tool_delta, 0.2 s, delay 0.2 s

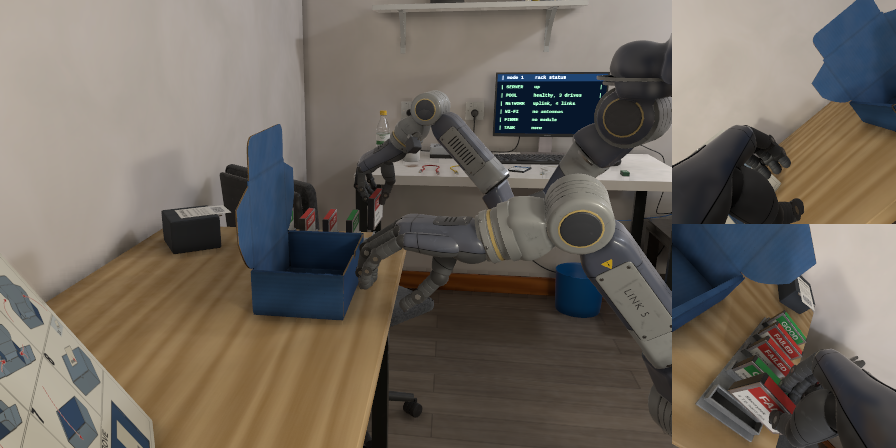R 84 325 1341, 4 96 26, -98 -1 18, 10, tips 16 35 124, 21 60 125, 4 59 125, -13 58 121, -28 56 109. L 63 286 719, -50 85 18, 79 53 -29, 38, tips 15 -20 125, 21 -73 125, 4 -73 125, -12 -74 122, -27 -76 109. Base. Camera 1238, 0 27 96, 100 1 0

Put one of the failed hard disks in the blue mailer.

R506508423493500475490t501522492i500487496m500494497r501497500l500500500 L500500500500500500501t500500500i500500500m500500500r500499500l500500500 B500500500
